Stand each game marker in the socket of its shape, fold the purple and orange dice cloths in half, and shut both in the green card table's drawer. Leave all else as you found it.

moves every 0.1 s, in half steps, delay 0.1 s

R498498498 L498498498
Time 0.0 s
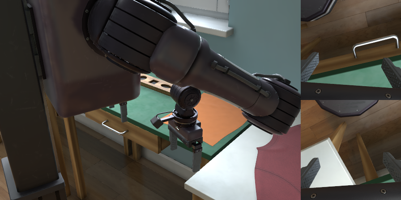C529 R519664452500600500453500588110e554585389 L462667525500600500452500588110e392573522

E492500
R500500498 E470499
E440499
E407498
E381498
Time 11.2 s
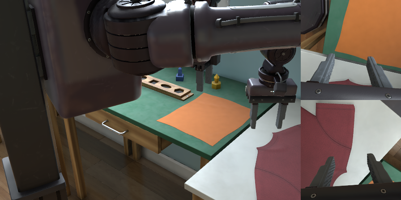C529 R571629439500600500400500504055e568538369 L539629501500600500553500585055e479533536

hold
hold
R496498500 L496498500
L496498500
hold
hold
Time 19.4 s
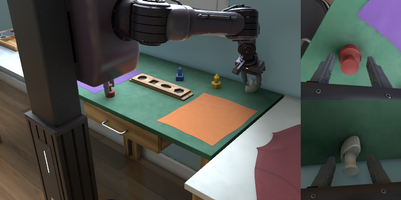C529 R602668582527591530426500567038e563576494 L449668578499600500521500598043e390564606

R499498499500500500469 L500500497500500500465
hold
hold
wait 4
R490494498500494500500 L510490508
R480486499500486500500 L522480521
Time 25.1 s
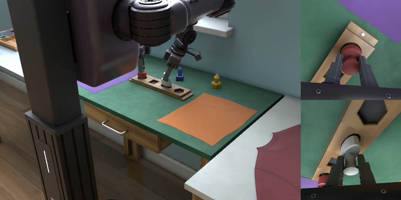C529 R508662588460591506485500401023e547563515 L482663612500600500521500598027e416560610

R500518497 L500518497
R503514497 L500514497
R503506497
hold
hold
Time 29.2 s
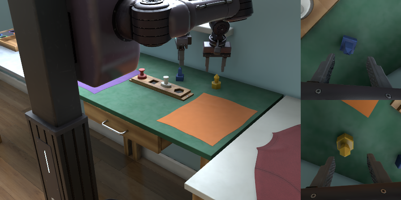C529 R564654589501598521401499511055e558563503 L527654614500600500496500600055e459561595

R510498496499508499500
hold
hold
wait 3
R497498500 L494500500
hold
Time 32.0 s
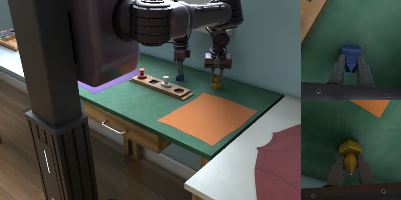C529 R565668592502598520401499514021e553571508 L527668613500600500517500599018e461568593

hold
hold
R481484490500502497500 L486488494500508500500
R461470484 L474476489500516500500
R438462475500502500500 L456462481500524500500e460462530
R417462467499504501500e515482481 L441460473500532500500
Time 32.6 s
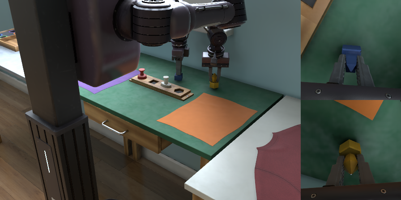C529 R560664590504598521401501515021e557568504 L523664611500600500525500597018e454563598

R404474462500504500500e511486488 L431472468500536500500
R399490462500504500500e505500493 L424488466500538500500
R399500462e499508501 L421498466499538501500
R404502465499504501500e492510510 L424500466499536501500
R422502470e492510510 L443500473500526500500
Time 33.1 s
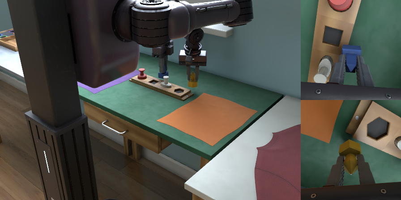C529 R533659580504598520402500519021e558567502 L503659603500600500557500582018e435555606

R445500477e494506508 L461502481500518500500
R474500489 L482500489
R493500495 L495498494499502501500
hold
hold
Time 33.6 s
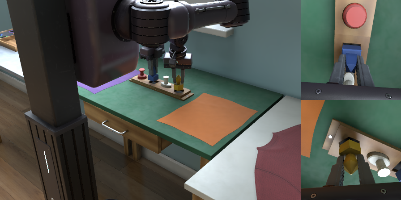C529 R523660576504598520402500520021e557568504 L496660600500600500567500575018e431555607

L499498499
hold
R500500497 L499502499
R500506497 L500506497
R501514499 L500514497
R501520499 L500520497
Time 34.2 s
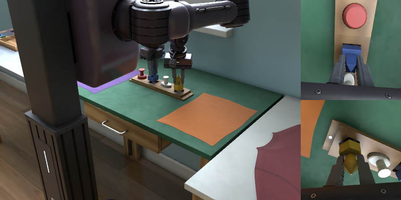C529 R523661576504598520402500520021e557568504 L496661600500600499566501575018e432556607

R499520499 L500520497
R499516499 L499516499
R499510499500502500500 L499510499
hold
hold
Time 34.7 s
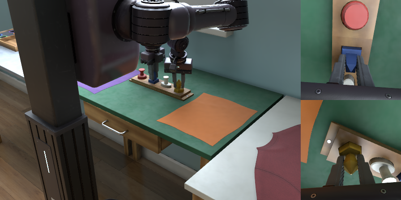C529 R523666577504598520402500521021e557571504 L496665600500600500566500575018e432558607

hold
R500500497500500500524 L499500499500502500524
hold
hold
hold
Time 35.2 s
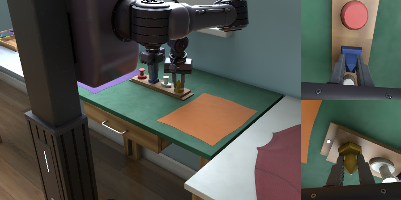C529 R523666577504598520402500521024e557571504 L496666600500600500567500574029e432558607

hold
hold
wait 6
R500498497 L500498497
L502498496
hold
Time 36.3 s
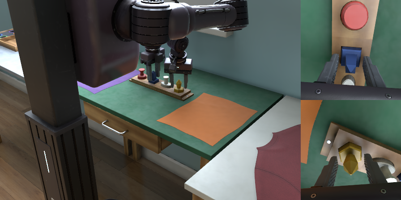C529 R523666576504598520402500521045e557571504 L496666599500600500567500574042e433558607

hold
hold
R500480497
R500458497 L500496497
R499430499e504460499 L503484492
R502412496500498500500 L511468482
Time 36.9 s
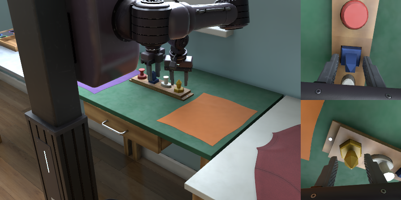C529 R523659576504598520402500521045e558566503 L496665599500600500567500574042e433558607

R508416485500494500500 L519446470
R519434470497488500500 L525428459
R535460450496478498500 L528422453
R548486430493470498500 L530428449501502501504
R552498421493468498500 L536448441e544470480
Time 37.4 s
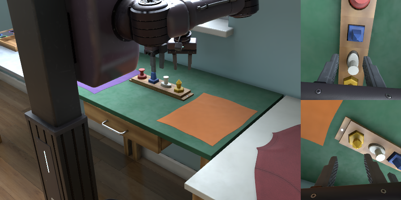C529 R529642568503598518400501508045e565558492 L502648590500600500567500574042e437550605

R554500419493468498500e529488428 L543468432e558462469
R552500421493468498500e524488430 L548486425500502500500e566478465
R551498425493466498500e519488432 L548496422e567496464
R551500425492466497500e512476435 L548500419
R552500424492468497500e508474434 L548498419
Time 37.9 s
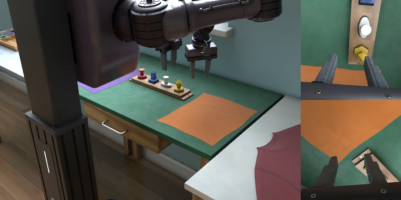C529 R544642546499599512403503475045e571553471 L515642570500600501568500573046e454545595

R551498422493466498500e505488431 L548498422499502499500
R552498421493466498500e502498431 L545500425
R554498422492466497500e499500436 L536498441
R552500424492466497500e496502439 L520498463
R549498426492468497500e495504437 L508498485
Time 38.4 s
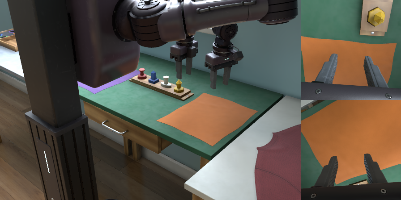C529 R559643525499600505416502445045e571552450 L528642550500600500569500572046e468547585

R546498429493470498500e492504443
R536498444495476497500
R525498462496482498500
R511498482
R502498496499498499500
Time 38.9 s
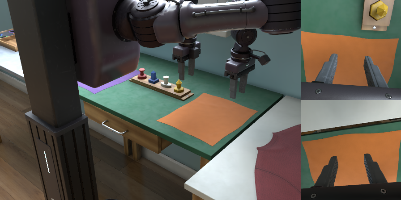C529 R570642509499600500431500428045e569553439 L528642549500600500569500572046e468547584

hold
hold
hold
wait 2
R496498501 L496498501
hold
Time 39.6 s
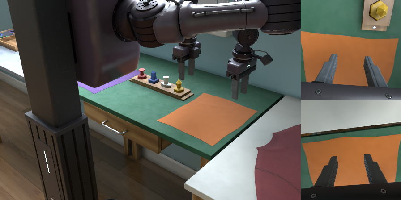C529 R570642509500600500431500428045e569553439 L528642549500600500569500572046e468547585

hold
hold
R494522503500500500511 L499522496500500500510
R491548505 L500548492
R490568507 L503570489
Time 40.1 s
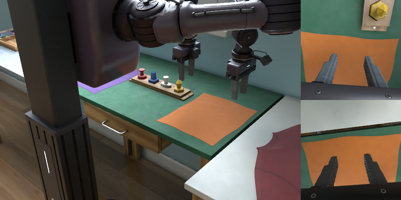C529 R569646510500600500431500428045e570554441 L528646549500600500569500572046e469550584

R487580509 L506582489
R484586509e509522540 L506586486
R487584509 L504584486
R490566507 L501568489
R491546502 L502548493
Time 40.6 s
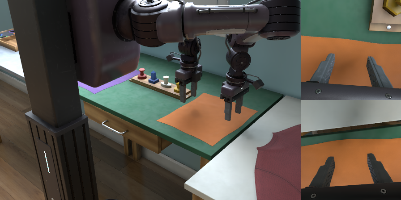C529 R566669512500600499431499428056e572561451 L530669546499600500569501572056e475564579

R494528503 L499530499
R497518500 L497516497
L497506500
hold
hold
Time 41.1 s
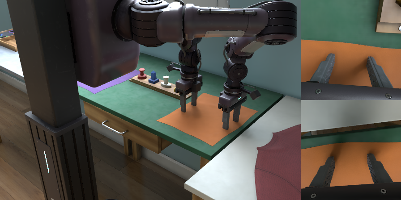C529 R566674513500600500431500428056e572563452 L531674545500600500569500572056e475567577

R497506500500498500490 L497504500500500500490
R497506500500498500490 L497504500500500500490
R499506499500500500490 L497504500500500500490
R499506499500500500490
R499506499500500500490
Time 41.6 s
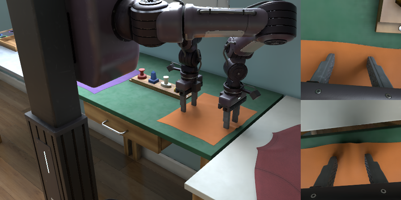C529 R566674513500600500431500427047e572563452 L531674545500600500569500572047e475567577

R499506499500500500490 L497504500500498500490
R499506499500500500490 L497504500500498500490
R499506499500500500490 L497504503500500500490
R499506499500500500490 L497504503500500500490
R499506499500500500490 L496504501500500500490
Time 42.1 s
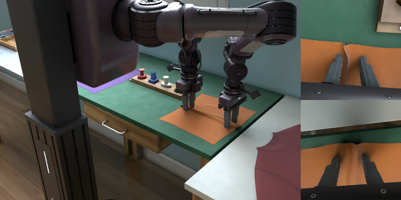C529 R566674513500600500432500427038e572563452 L531674545500600500569500573028e475567577

R499506499500500500490 L496504501500500500490
L497504503500500500491
R497506497500500500490 L497504503500500500491
R497506497500500500490 L497504503500500500495
R499506499500500500490 L497504503500500500495
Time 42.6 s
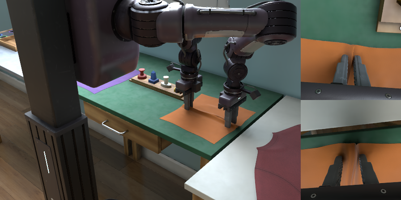C529 R566674513500600500432500427028e572563452 L530674544500600500569500572003e475567577

hold
hold
R499506499500502500490
R499506499500502500490
R499506499500500500495
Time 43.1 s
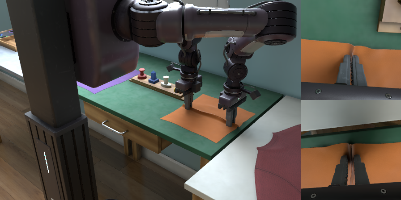C529 R566674513500600500431500427010e572563452 L530674544500600500569500572003e475567577

R499506499500500500495
R499506499500500500495
hold
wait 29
R499492499 L500492506
R499474499 L498474504
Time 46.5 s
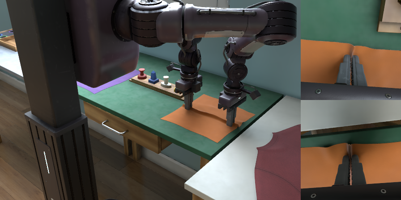C529 R566674513500600500431500427003e572563452 L530674545500600500569500572003e475567578

R499446499 L497446500e497464508
R495422497 L495422497e494448508
R493408495500498500500 L492408497500498500500
R496402498 L495402497
R497400497497498500500 L495400497500496500500e489442502
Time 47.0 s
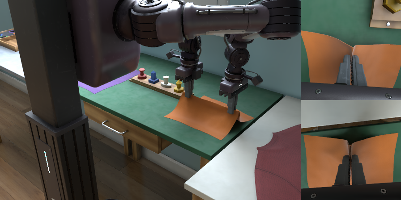C529 R565656512500600501432501427003e571556444 L530656545500600500568500573003e472554581

R497402497497496500500e492460488 L495402497e489428494
R496422498e493460495 L495424497e492444491
R496448498e494470500 L495448497e496466493
R497476500e499484501 L497476500
L499494501500498500500
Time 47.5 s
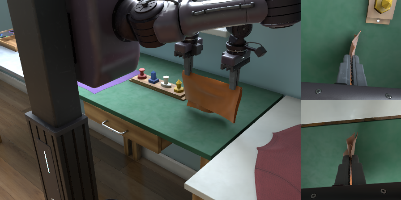C529 R565635512500600500433500425003e569548441 L529635544500600500567500574003e469541581

hold
R497498500
hold
hold
hold
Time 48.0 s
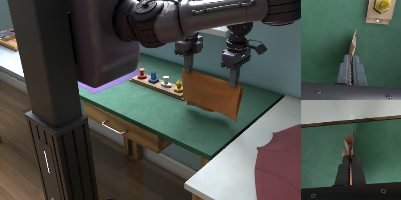C529 R565635512500600500433500425003e569548442 L530635544500600500567500575003e469541581

hold
hold
hold
hold
hold
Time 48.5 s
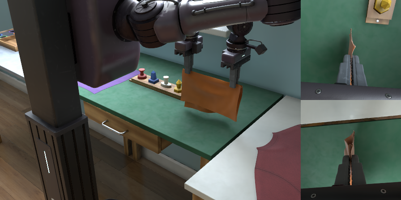C529 R565635512500600500433500425003e569548442 L530635544500600500567500575003e469541581

hold
hold
hold
hold
hold
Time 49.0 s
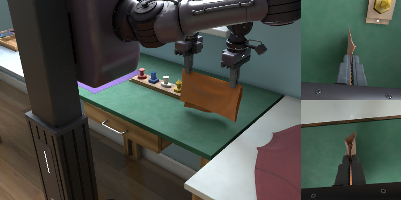C529 R565635512500600500433500425003e569548442 L530635544500600500567500575003e469541581

hold
hold
hold
hold
hold
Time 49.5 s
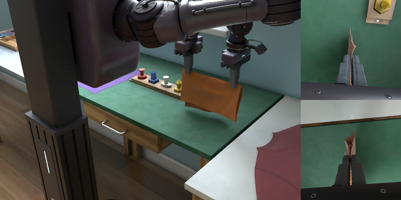C529 R565635512500600500433500425003e569548442 L530635544500600500567500575003e469541581

hold
hold
hold
hold
hold
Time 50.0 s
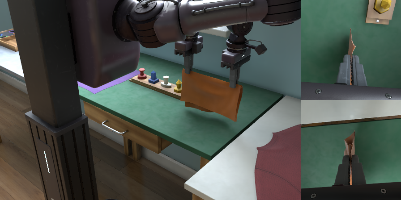C529 R565635512500600500433500425003e569548442 L530635544500600500567500575003e469541581

hold
R484500509 L484498512
R468500524 L466500525
R444500545e505478560 L445502544
R427502560e503466581 L427504560
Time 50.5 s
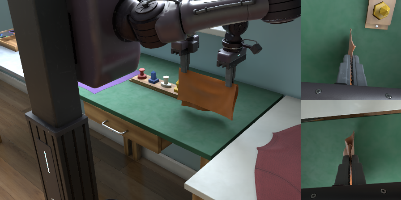C529 R559636517500600500433500425003e570545449 L523635549500600500567500575003e463541587

R423502564e500474586 L421504565
R423504561e495486588 L422504562
R423504561e491494592 L422502560
R425506557e487498590 L422506557
R431516537 L430518539500500503500
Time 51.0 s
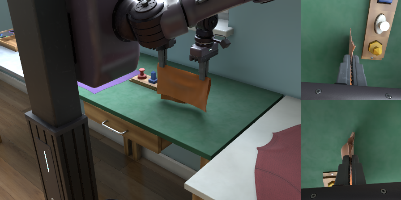C529 R538637535500600499433500426003e568541474 L502637567501600500567500575003e442540601

R441530512 L441530515
R453546483 L453544483501500501500
R461556462 L460556461
R462558451 L460558453e514530504
R459556451 L457556452e517530501
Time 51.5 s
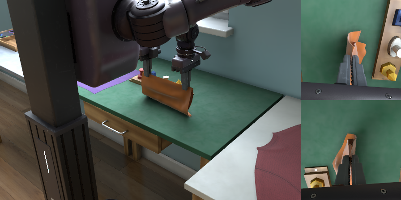C529 R524650531500600500433500425003e567548481 L489650563500600500567500575003e438547604

R456556451 L456556451e517536501
R456556451 L456556451e523542498
R457554450e502548511 L456554451e520544498
R457554452e501554510 L457554452e520544495
R463550455e496546514 L461550457e522544494
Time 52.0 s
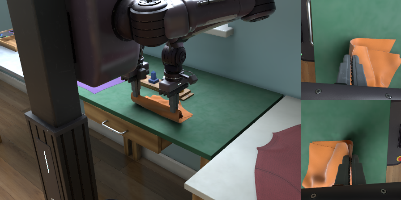C529 R512666518500600500433500426003e568561485 L477666549500600500566500575003e444558603

R468540464500500500537e494534514 L468542464500500500538e522536491
R477528475e497524508 L479528476
R488516487 L489514488
L495506494
R499500499
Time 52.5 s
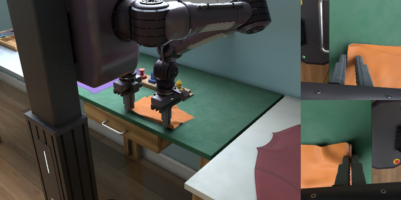C529 R507673512500600499433500426017e567567488 L472673544500600500566500575030e448565602

hold
hold
hold
hold
R496490496 L495490497
R493478495501500499516 L493476495500500500516
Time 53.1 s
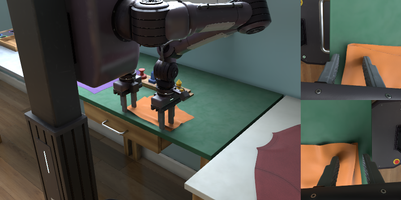C529 R507672512500600499433499426040e567566487 L471672544500600500567500575041e448564602

R494458500 L496456501
R498442513 L499444514501502499500
R508444541499504501500 L506446546500504500500
R516450572499508501500 L514454576500506500500
R519456587500508500500e486462523 L519462593500508500500e423454518
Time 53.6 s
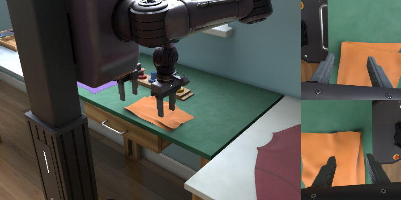C529 R509659520500600500431500428056e566558488 L473659553500600500569500573057e437553606

R521458592499508499500 L522466596500508500500e430460512
R522460590500508500500 L520466595500506500500e439470507
R522460588500508500500 L521464592500506500500e453478502
R522460588501508499500 L522464593500508500500e462478499
R521462589501508499500e471470537 L522466596501508499500
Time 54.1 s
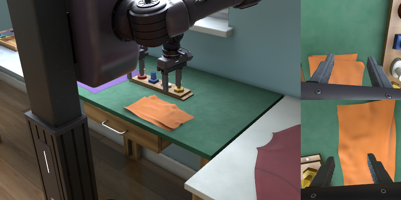C529 R515648546500600500426500433056e561550497 L479650580500600499574500568057e420545607

R523468592500508500500e464466543 L522466596503506500500
R523474595500510500500e462478545 L522466596501506501500
R525486593501510499500e459498550 L523476598500508500500
R524496589501508499500e458510552 L522486599500508500500
R518498568501506499500e465508539 L522492596501508499500
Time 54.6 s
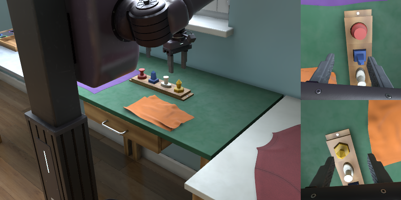C529 R522642574500600499420500440056e550546510 L486642611500600499579501562057e418541606

R512500543503504500500 L522498590503506500500e528512502
R506500519 L517498570503504500500e530522503
L512496546500504500500e523516501
L506496522
L500498506503500500500
